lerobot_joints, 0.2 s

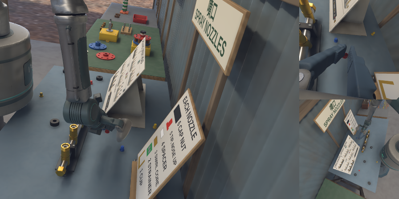R joints 52 68 100 65 53 9, 459 -251 891, 45 61 -66, 84 -53 8, 9. Torso joints 373. Base. Camera 317 -1025 1460, 29 83 -48, 96 -24 16
{"j1.pos": 51.7, "j2.pos": 68.0, "j3.pos": 99.8, "j4.pos": 65.4, "j5.pos": 53.0, "j6.pos": 8.7, "grip.pos": 10, "t1.pos": 373.1, "forward.pos": 0.0, "left.pos": 0.0, "turn_left.pos": 0.0}

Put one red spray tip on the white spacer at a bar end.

{"j1.pos": 56.7, "j2.pos": 63.6, "j3.pos": 102.8, "j4.pos": 61.0, "j5.pos": 54.9, "j6.pos": 9.0, "grip.pos": 8, "t1.pos": 373.1, "forward.pos": 0.0, "left.pos": 0.0, "turn_left.pos": 0.0}
